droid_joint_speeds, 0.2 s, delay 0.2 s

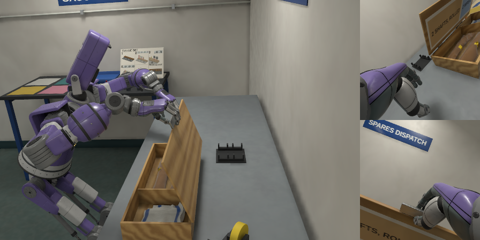R joints 131 79 -74 113 -115 48 -130, 586 -307 1178, 57 24 -79, 82 -8 57, 13, tips 15 33 124, 21 60 125, 4 60 126, -13 61 122. L joints 121 69 -76 124 78 -65 35, 494 179 1014, 5 -9 -99, -90 43 -9, 52, tips 15 -13 124, 21 -80 125, 4 -81 125, -13 -80 122. Torso joints 365. Base. Camera 745 -1437 1628, -11 92 -37, 99 9 -6

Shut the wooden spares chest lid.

[-0.12, 0.32, 0.00, 0.34, -0.16, -0.28, 0.14, 0.88, 0.000, 0.000, 0.000, 0.000, 0.000, 0.000, 0.000, 0.000, 0.000, 0.000, 0.000, 0.000, 0.00, 0.00, 0.00, 0.00, 0.00, 0.00, 0.00, 0.45, 0.000, 0.000, 0.000, 0.000, 0.000, 0.000, 0.000, 0.000, 0.000, 0.000, 0.000, 0.000, 0.000, 0.000, 0.000, 0.00]
